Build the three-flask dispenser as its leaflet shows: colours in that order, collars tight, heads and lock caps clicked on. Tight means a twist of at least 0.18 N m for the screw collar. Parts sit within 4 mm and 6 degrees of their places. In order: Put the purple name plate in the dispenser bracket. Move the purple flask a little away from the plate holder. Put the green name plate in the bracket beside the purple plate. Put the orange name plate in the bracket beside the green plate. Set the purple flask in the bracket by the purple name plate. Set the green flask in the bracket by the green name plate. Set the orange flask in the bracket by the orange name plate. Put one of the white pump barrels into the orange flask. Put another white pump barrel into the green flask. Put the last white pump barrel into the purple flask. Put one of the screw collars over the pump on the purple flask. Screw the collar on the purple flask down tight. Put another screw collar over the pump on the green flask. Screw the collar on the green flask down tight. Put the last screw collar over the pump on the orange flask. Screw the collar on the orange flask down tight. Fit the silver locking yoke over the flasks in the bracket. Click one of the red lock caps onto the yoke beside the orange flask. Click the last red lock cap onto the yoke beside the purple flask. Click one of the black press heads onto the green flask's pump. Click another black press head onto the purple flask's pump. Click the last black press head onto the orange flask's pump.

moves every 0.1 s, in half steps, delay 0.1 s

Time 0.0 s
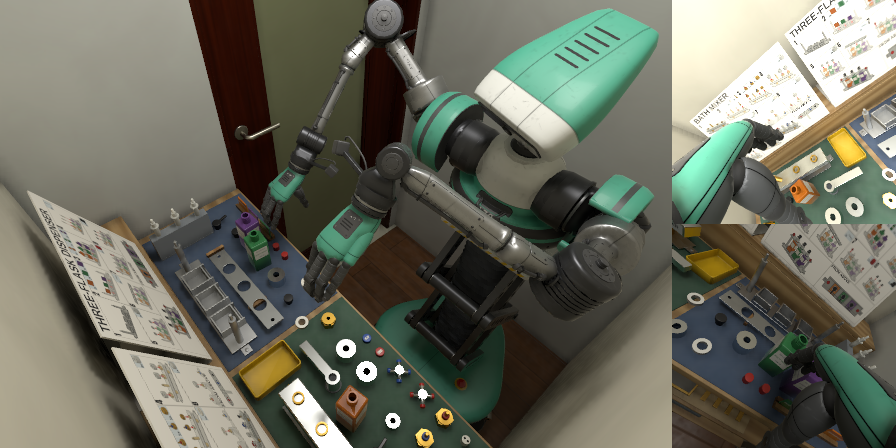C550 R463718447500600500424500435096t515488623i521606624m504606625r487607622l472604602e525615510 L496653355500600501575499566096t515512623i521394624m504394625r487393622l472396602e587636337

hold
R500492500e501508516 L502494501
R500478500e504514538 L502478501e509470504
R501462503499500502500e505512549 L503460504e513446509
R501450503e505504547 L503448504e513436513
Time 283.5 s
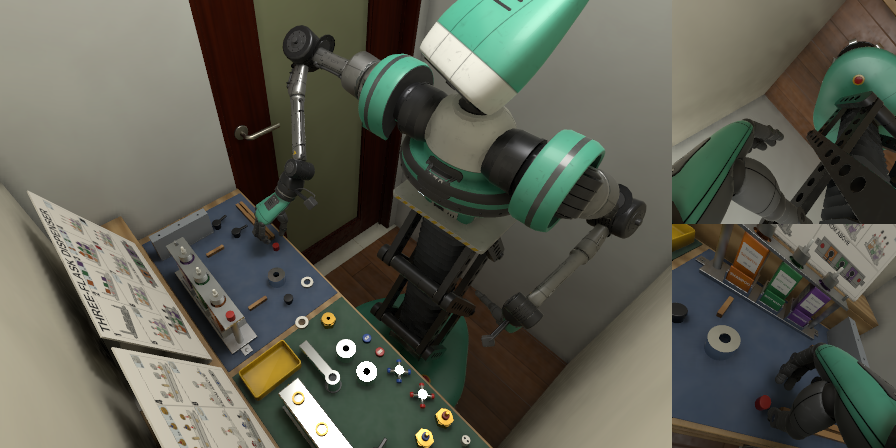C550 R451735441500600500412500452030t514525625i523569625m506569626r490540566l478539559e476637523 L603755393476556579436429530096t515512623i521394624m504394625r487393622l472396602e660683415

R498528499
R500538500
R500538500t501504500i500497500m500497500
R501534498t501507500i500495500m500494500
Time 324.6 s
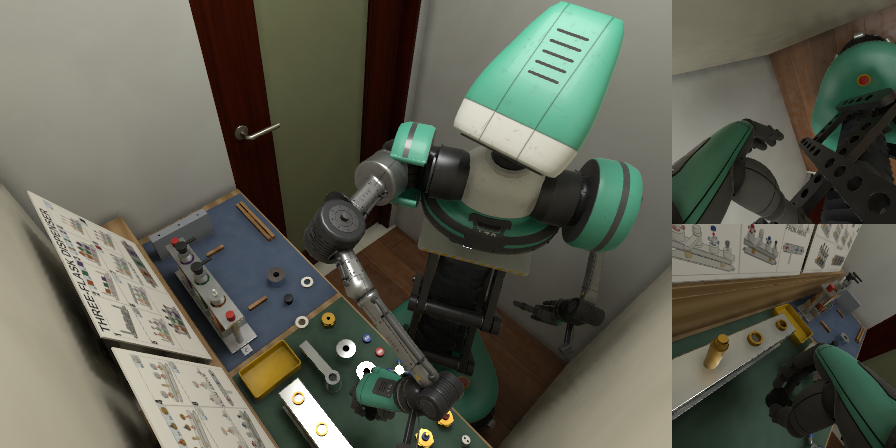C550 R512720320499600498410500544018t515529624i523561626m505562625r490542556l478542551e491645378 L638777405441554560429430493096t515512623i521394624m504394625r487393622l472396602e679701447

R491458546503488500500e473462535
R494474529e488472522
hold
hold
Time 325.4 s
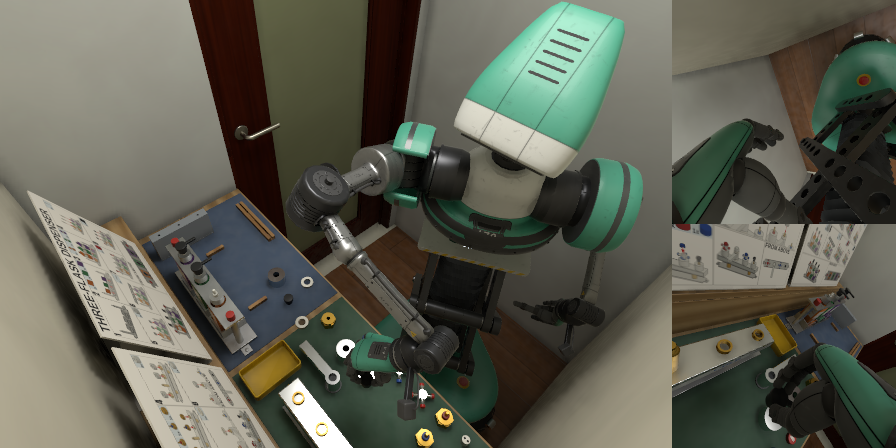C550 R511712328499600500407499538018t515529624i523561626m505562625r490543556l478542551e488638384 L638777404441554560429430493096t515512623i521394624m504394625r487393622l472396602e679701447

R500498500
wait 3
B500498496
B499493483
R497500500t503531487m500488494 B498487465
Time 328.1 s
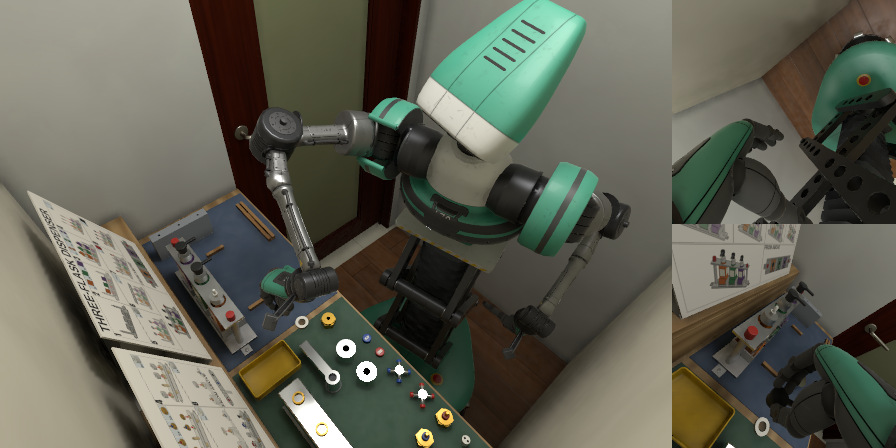C550 R458707369496600503426495567018t513529624i525561625m505563625r490543556l478542551e464638430 L615777400462554575430430515096t515512623i521394624m504394625r487393622l472396602e668701428

R400464521511514513500e500490507
R401464519511514513500e502494501
R407468517510512510500t507530488i495483493e501500498
R423472513507508508500e501498503
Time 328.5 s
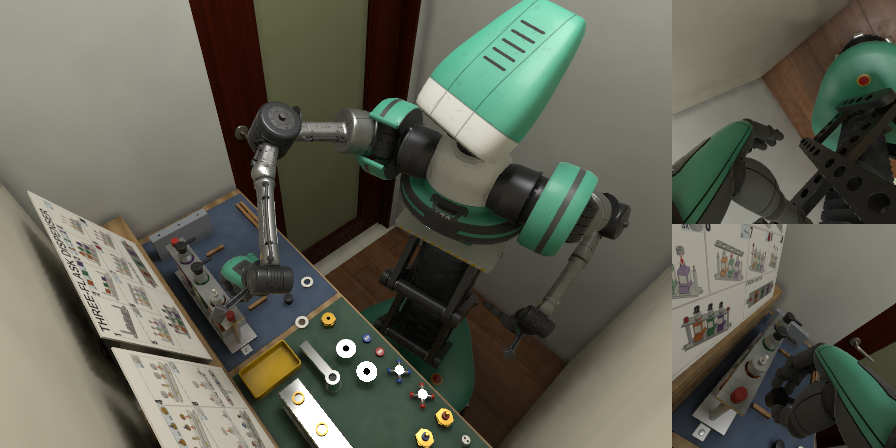C550 R437700374488599512434483573017t512530624i526560625m505562625r490543556l478542551e464636431 L615777400462554575430430515096t515512623i521394624m504394625r487393622l472396602e668701428

R446482513
R473490507502502504500
Rt507523492i495486494m501491496
Rt507521493i495486495m501491497
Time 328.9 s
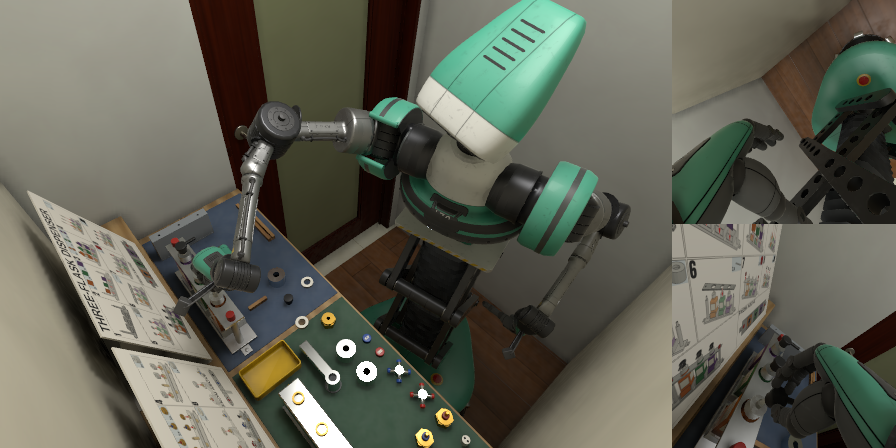C550 R427696376486598516437479575017t513530624i525561625m505562625r490543556l478542551e464636431 L615777400462554575430430515096t515512623i521394624m504394625r487393622l472396602e668701428

hold
Rm500492497
R500500500
R500502500
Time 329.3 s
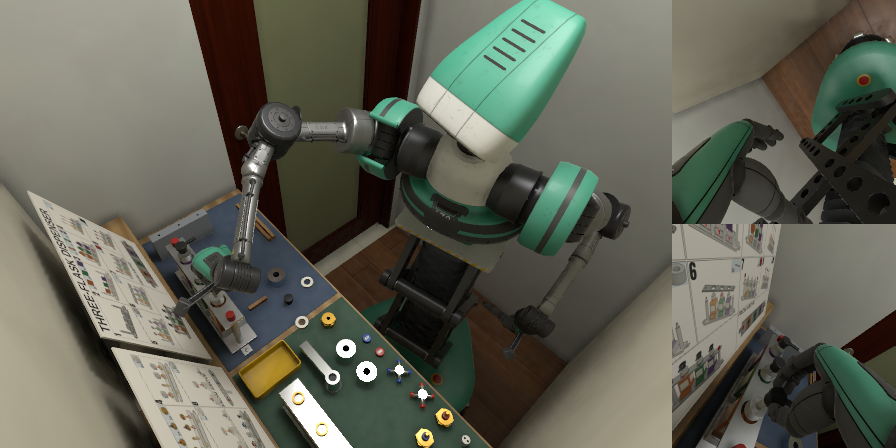C550 R427696376486598516437479575018t517529624i524562626m506562625r490543556l478542551e464636431 L615777400462554575430430515096t515512623i521394624m504394625r487393622l472396602e668701428

hold
Rt502523493i497483494
R500500500
Rt501524492m500491497
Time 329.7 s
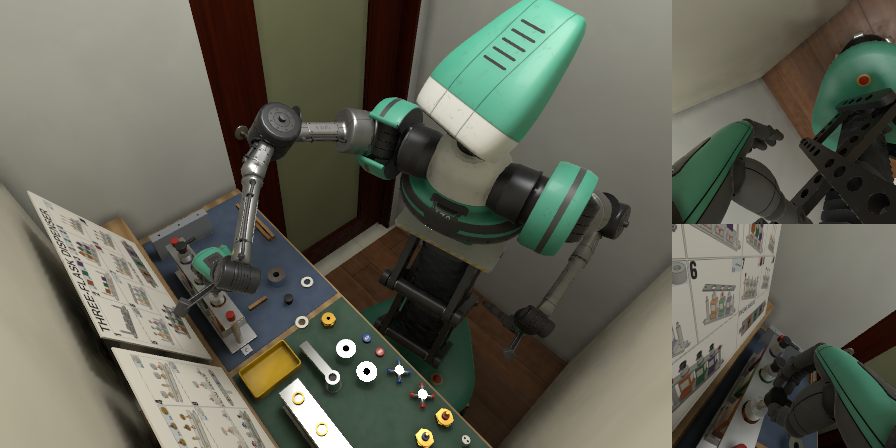C550 R427697376485598516437479575018t516529624i524562626m506562625r490543556l478542551e464637431 L615777400462554575430430515096t515512623i521394624m504394625r487393622l472396602e668701428

Rt502525491
R500504500t502526490i497482493m500491496
R502514501503500502500
R502518501
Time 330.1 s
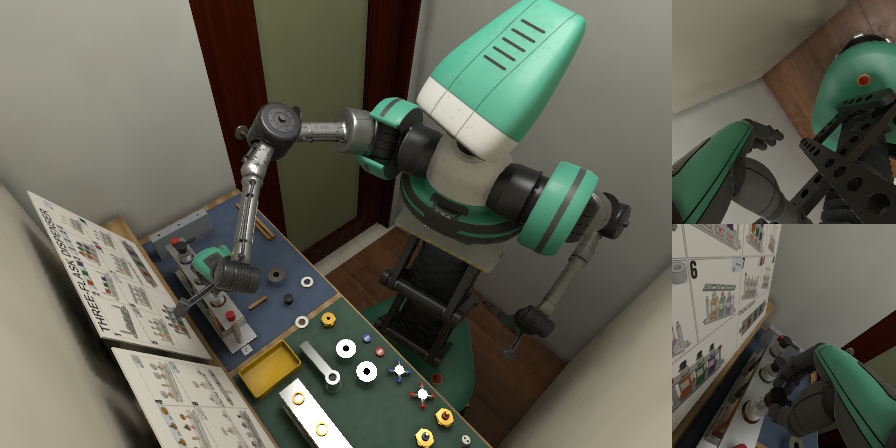C550 R427697376485598516437478575018t515529624i524562626m506562625r490543556l478542551e464637431 L615777400462554575430430515096t515512623i521394624m504394625r487393622l472396602e668701428

R501514498
R499508502
R496506507
R495506509t504528489i496481492m500489495
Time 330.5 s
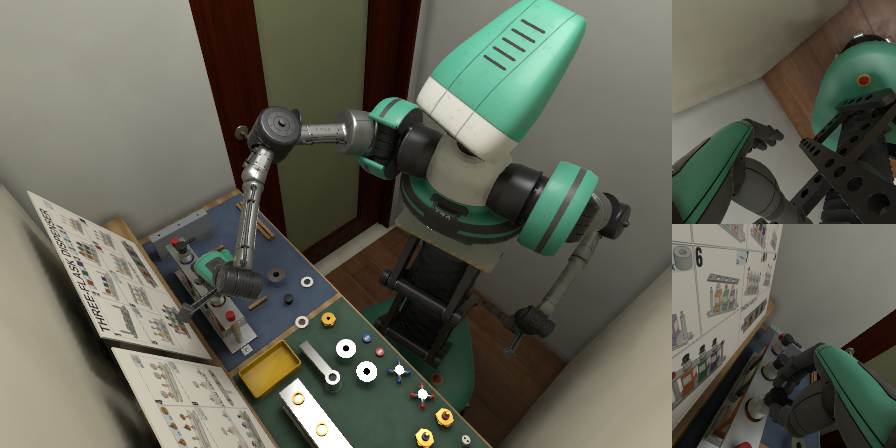C550 R427700376484597517437477574018t515529624i524562626m506562625r490543556l478542551e463638431 L615777400462554575430430515096t515512623i521394624m504394625r487393622l472396602e668701428

R497506510498502499500t504530488i496480492m500488495
R493506508496502495500
R489506503492500493500
R489506503488500488500
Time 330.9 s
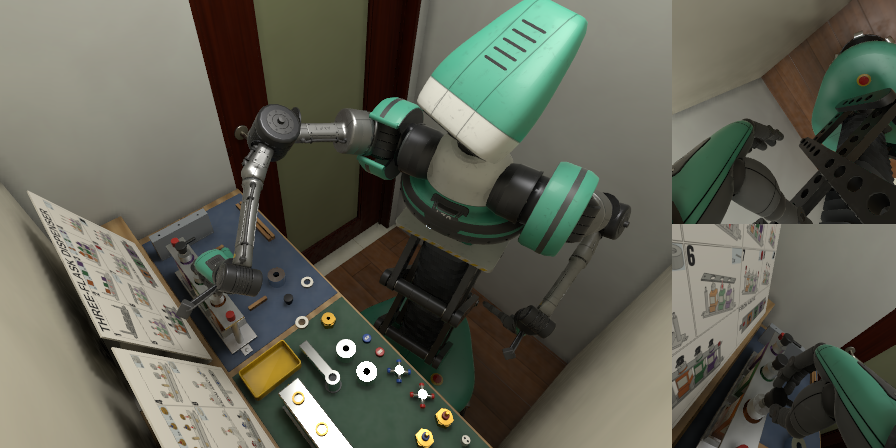C550 R426700377486598515437480575018t514529624i524561626m506562625r490543556l478542551e462638433 L615777400462554575430430515096t515512623i521394624m504394625r487393622l472396602e668701428

R493506508485500486500
R495508509483500485500
R496510507485500486500
R495512504490500490500
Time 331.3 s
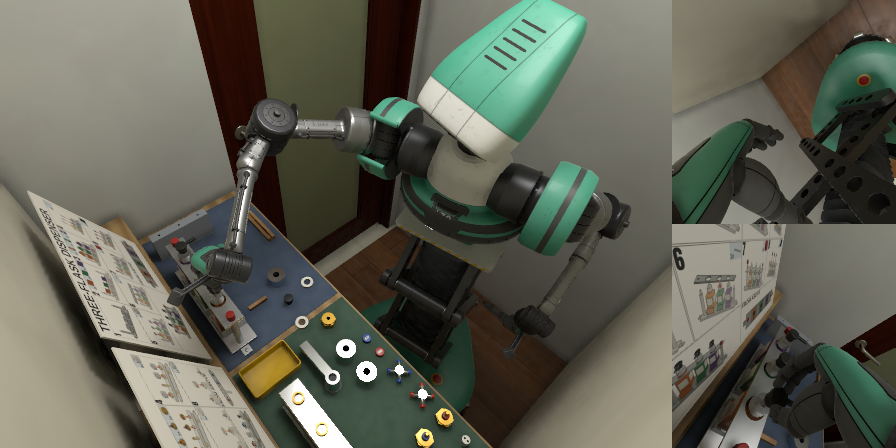C550 R426700378495600504436494577018t514529624i524561626m506562625r490543556l478542551e460638439 L615777400462554575430430515096t515512623i521394624m504394625r487393622l472396602e668701428

R497512501495500493500
Re501498498
hold
hold
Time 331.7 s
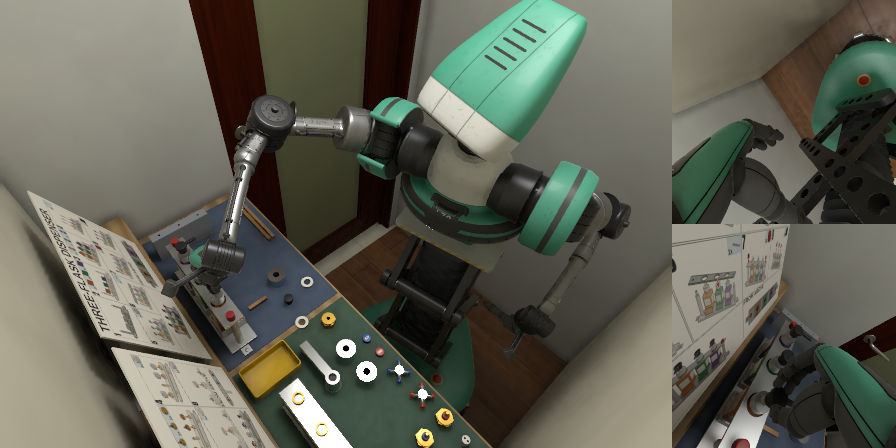C550 R426700378498600500436499577018t514529624i524561626m506562625r490543556l478542551e460638440 L615777400462554575430430515096t515512623i521394624m504394625r487393622l472396602e668701428

R499512502
R499506502
R499496502502500501500
R501490498505500503500
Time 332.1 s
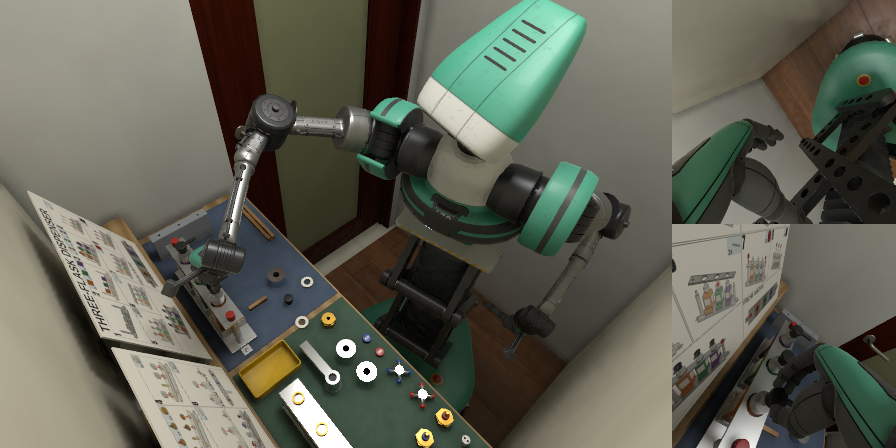C550 R426699378498600500436499577018t514529624i524561626m506562625r490543556l478542551e460638440 L615777400462554575430430515096t515512623i521394624m504394625r487393622l472396602e668701428

R503488495508500507500
R505490496509500508500
R506494494509500508500
R505496496511500509500
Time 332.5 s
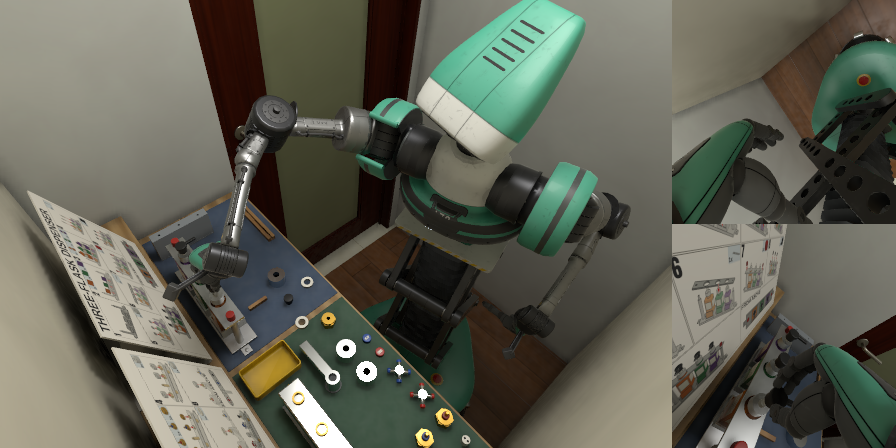C550 R426697377493600507436490576018t514529624i524561626m506562625r490543556l478542551e461637437 L615777400462554575430430515096t515512623i521394624m504394625r487393622l472396602e668701428

R503496495511500509500
R503496495511500509500
R505496496508500509500
R504498498505500507500
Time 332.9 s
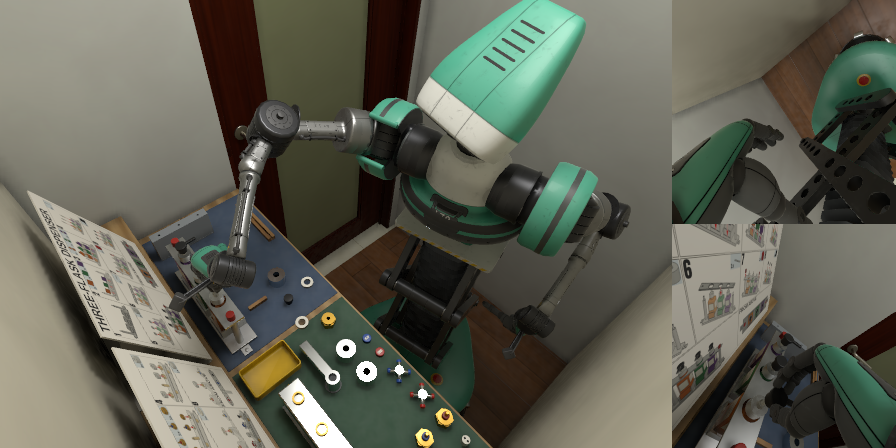C550 R427697376488598514437481575018t514529624i524561626m506562625r490543556l478542551e463637432 L615777400462554575430430515096t515512623i521394624m504394625r487393622l472396602e668701428

R503498499503500502500
hold
R500500500500500500500
hold
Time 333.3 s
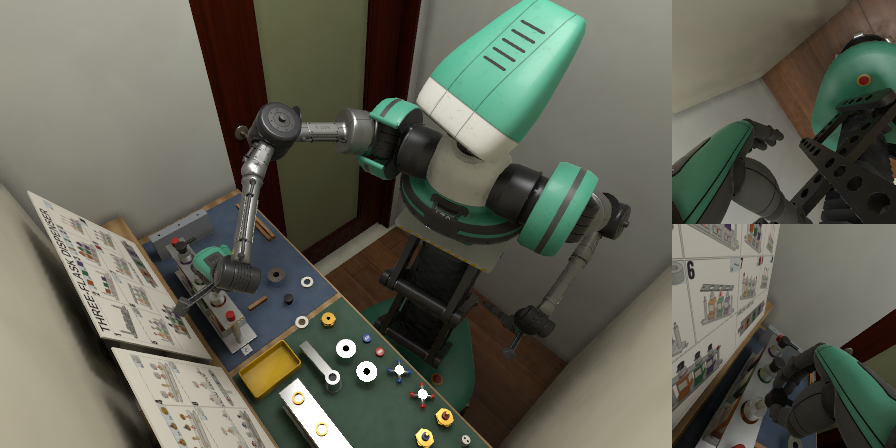C550 R427696376485598516437478575018t514529624i524561626m506562625r490543556l478542551e464637431 L615777400462554575430430515096t515512623i521394624m504394625r487393622l472396602e668701428

hold
R499510497502502504500
R500518496505502507500
R502518497
R500512500
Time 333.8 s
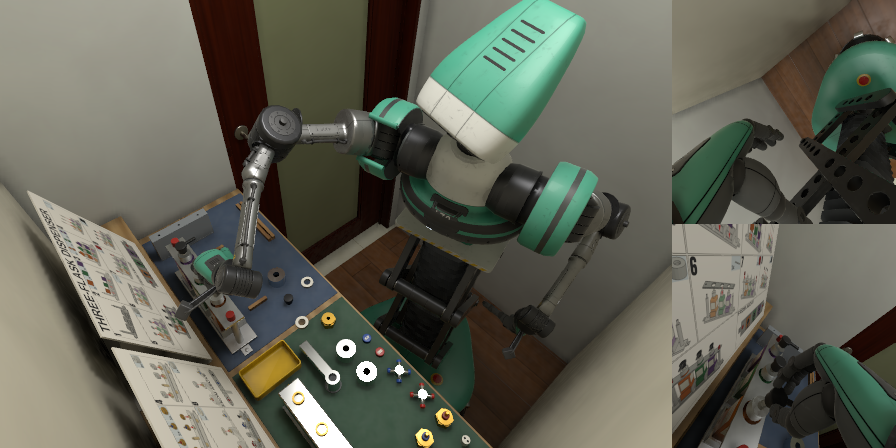C550 R427699376482597518439475575018t514529624i524561626m506562625r490543556l478542551e464638429 L615777400462554575430430515096t515512623i521394624m504394625r487393622l472396602e668701428

R495506504
R493504508
R496504511499500497500
R497504510498502496500
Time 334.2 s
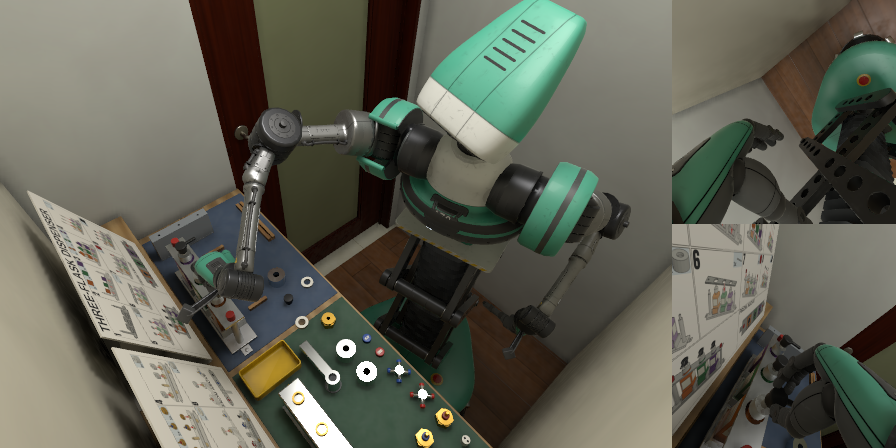C550 R426700376482597518439475575018t514529624i524561626m506562625r490543556l478542551e463638430 L615777400462554575430430515096t515512623i521394624m504394625r487393622l472396602e668701428

R493504505494500494500
R487504502491500492500
R491504504486500487500e491496523
R496506507483500485500t506531488
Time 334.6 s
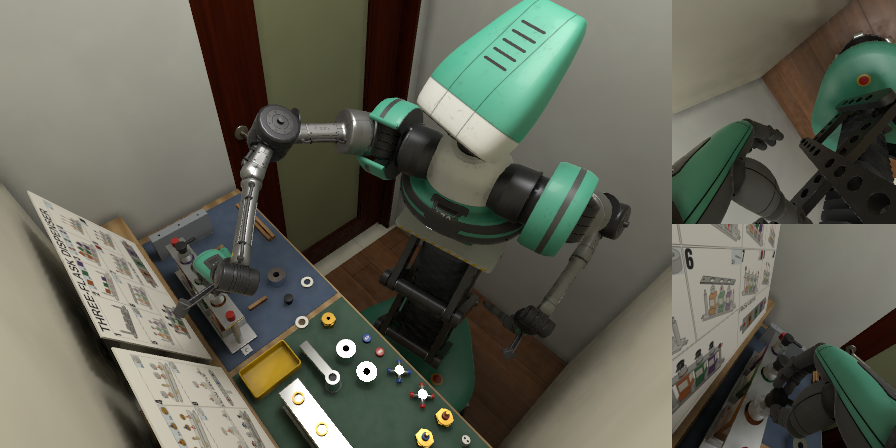C550 R425700377488599511438484577018t514529624i524561626m506562625r490543556l478542551e462638434 L615777400462554575430430515096t515512623i521394624m504394625r487393622l472396602e668701428

R499504506483500485500
R498504503486500487500
R497504501492500493500
R500504500497500498500
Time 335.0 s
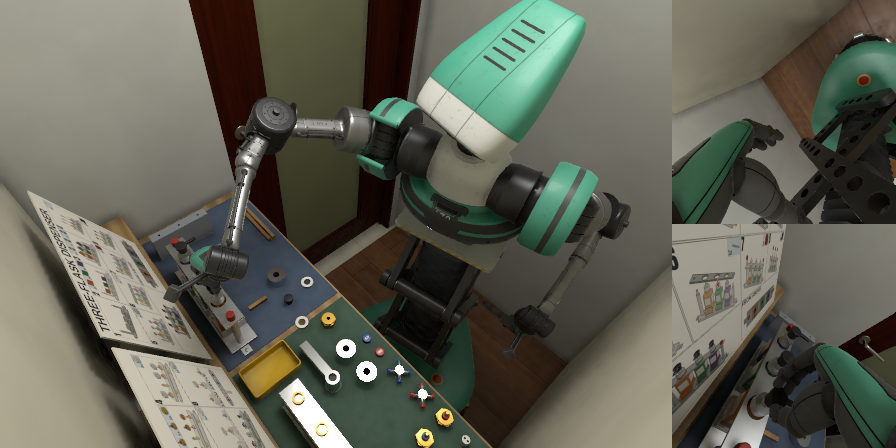C550 R425700378496600501437497578018t514529624i524561626m506562625r490543556l478542551e460638439 L615777400462554575430430515096t515512623i521394624m504394625r487393622l472396602e668701428

hold
hold
R500510500t505532487i497479491
R498518499
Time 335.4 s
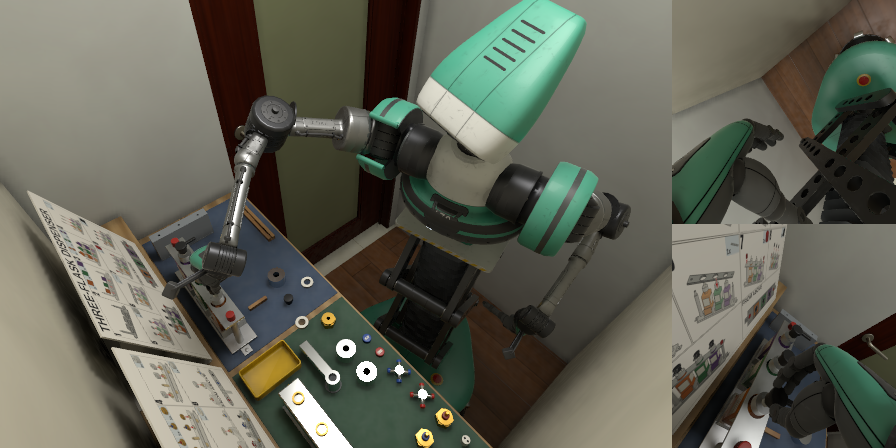C550 R425700378496600501437497578018t514529624i524561626m506562625r490543556l478542551e460638440 L615777400462554575430430515096t515512623i521394624m504394625r487393622l472396602e668701428

R498522499
R498526499t506533486i494479491
R500526500t507533486
R500530500t508533486
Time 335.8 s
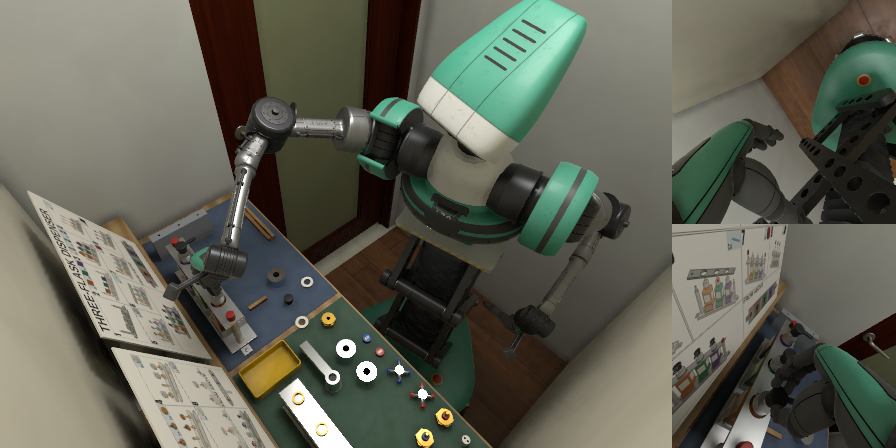C550 R425702378496600500437497578017t513529624i526560625m506562625r490543556l478542551e459639439 L616777400462554575430430515096t515512623i521394624m504394625r487393622l472396602e668701428

R498536499t506533486i495483493m499485493
R498540499
hold
hold
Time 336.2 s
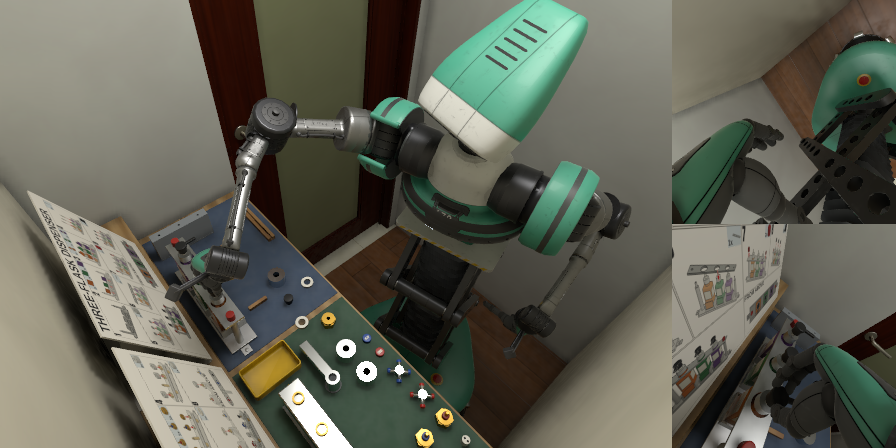C550 R425704378495600500437497578017t513530624i525561625m505562624r490543556l478542551e459640439 L616777400462554575430430515096t515512623i521394624m504394625r487393622l472396602e668701428

R500522500
R500512500
R500504500
R500500500
